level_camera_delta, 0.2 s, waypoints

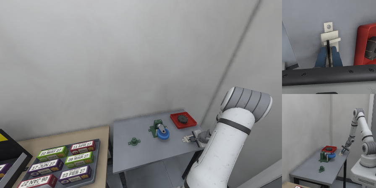R 417 716 469, -11 86 49, -20 -51 84, 13. Camera 744, 0 52 86, 100 0 0

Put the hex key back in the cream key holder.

R501492496500500500540
